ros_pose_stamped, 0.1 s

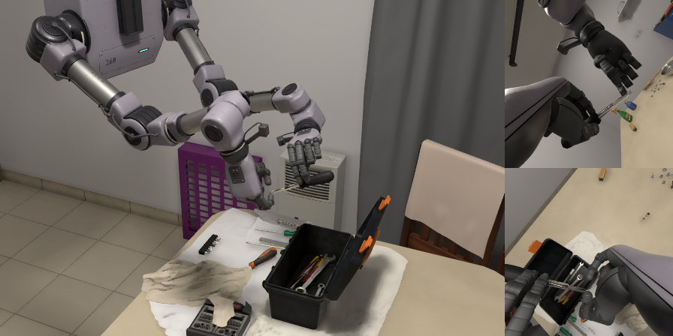R 687 -115 390, 2 78 -62, 43 -57 -70, 10, tips 15 29 108, 22 64 110, 5 44 74, -11 40 66, -27 37 60. L 742 -56 414, 58 -47 -66, -14 75 -65, 14, tips 16 -33 124, 22 -63 125, 5 -61 125, -12 -43 56, -28 -40 51. Base. Camera 1478 -1155 1168, -55 68 -48, 78 63 0
right_pose: {position: {x: 0.6866, y: -0.1153, z: 0.3899}, orientation: {x: -0.879, y: -0.194, z: -0.103, w: 0.423}}
right_gripper: {position: 0.0095}
right_thumb: {thumb_x: 0.0153, thumb_y: 0.0293, thumb_z: 0.1084}
right_index: {index_x: 0.0224, index_y: 0.0638, index_z: 0.1100}
right_middle: {middle_x: 0.0050, middle_y: 0.0438, middle_z: 0.0737}
right_ring: {ring_x: -0.0113, ring_y: 0.0401, ring_z: 0.0662}
right_little: {little_x: -0.0270, little_y: 0.0375, little_z: 0.0596}
left_pose: {position: {x: 0.7423, y: -0.0558, z: 0.4140}, orientation: {x: -0.172, y: 0.896, z: -0.313, w: 0.266}}
left_gripper: {position: 0.0137}
left_thumb: {thumb_x: 0.0162, thumb_y: -0.0333, thumb_z: 0.1240}
left_index: {index_x: 0.0219, index_y: -0.0631, index_z: 0.1252}
left_middle: {middle_x: 0.0050, middle_y: -0.0609, middle_z: 0.1253}
left_ring: {ring_x: -0.0118, ring_y: -0.0427, ring_z: 0.0556}
left_little: {little_x: -0.0278, little_y: -0.0402, little_z: 0.0507}
base: {forward: 0.0000, left: 0.0000, turn_left: 0.000}

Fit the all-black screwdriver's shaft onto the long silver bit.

right_pose: {position: {x: 0.6863, y: -0.1171, z: 0.3905}, orientation: {x: -0.879, y: -0.194, z: -0.102, w: 0.423}}
right_gripper: {position: 0.0098}
right_thumb: {thumb_x: 0.0154, thumb_y: 0.0294, thumb_z: 0.1084}
right_index: {index_x: 0.0225, index_y: 0.0643, index_z: 0.1101}
right_middle: {middle_x: 0.0050, middle_y: 0.0439, middle_z: 0.0738}
right_ring: {ring_x: -0.0113, ring_y: 0.0401, ring_z: 0.0663}
right_little: {little_x: -0.0273, little_y: 0.0374, little_z: 0.0597}
left_pose: {position: {x: 0.7425, y: -0.0558, z: 0.4143}, orientation: {x: -0.171, y: 0.896, z: -0.312, w: 0.266}}
left_gripper: {position: 0.0000}
left_thumb: {thumb_x: 0.0193, thumb_y: -0.0623, thumb_z: 0.1117}
left_index: {index_x: 0.0209, index_y: -0.0498, index_z: 0.1207}
left_middle: {middle_x: 0.0050, middle_y: -0.0485, middle_z: 0.1199}
left_ring: {ring_x: -0.0116, ring_y: -0.0420, ring_z: 0.0563}
left_little: {little_x: -0.0274, little_y: -0.0396, little_z: 0.0513}
base: {forward: 0.0000, left: 0.0002, turn_left: 0.000}
